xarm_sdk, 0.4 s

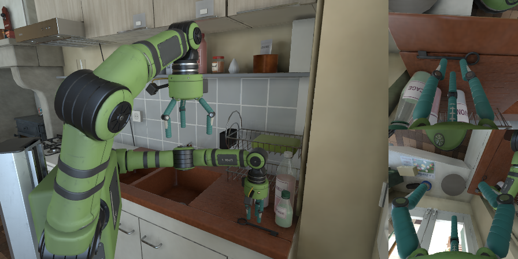R 334 -103 1226, 0 0 -100, 0 100 0, 102. L 603 23 853, 0 0 -100, -97 26 0, 30. Camera 233 -656 1376, 21 95 -24, 98 -22 -2
right.set_servo_cartesian([334.1, -103.3, 1225.9, 179.9, 0.1, 180.0])
right.set_gripper_position(850)
left.set_servo_cartesian([603.3, 22.6, 853.1, -179.9, -0.1, -105.0])
left.set_gripper_position(253)

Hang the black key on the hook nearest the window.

right.set_servo_cartesian([334.2, -103.5, 1225.5, 179.9, 0.1, 180.0])
left.set_servo_cartesian([600.6, 16.7, 821.9, -179.9, -0.2, -105.0])
left.set_gripper_position(336)
